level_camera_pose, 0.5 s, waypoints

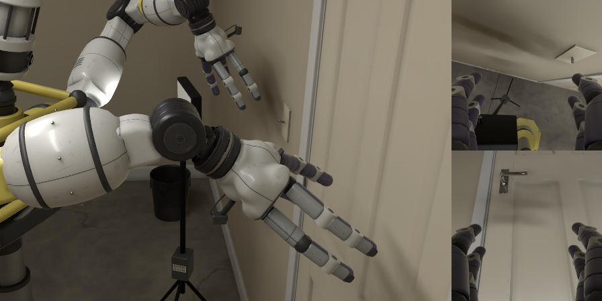R 211 568 917, 82 56 12, -14 0 99, 202, tips 29 -117 235, 29 117 235, -29 117 235, -29 -117 234. L 53 682 1906, 44 90 3, 36 -14 -92, 202, tips 29 117 235, 29 -117 235, -29 -116 234, -29 117 235. Camera 1892, 1 43 90, 100 -3 0
R553642479582556512486500599202t500500500i500500500m500500500r500500500 L513670726544590503536486408202t500500500i500500500m500500500r500500500

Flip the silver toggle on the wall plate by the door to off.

Rr500501500 L520679720548587515537496407202m500500501
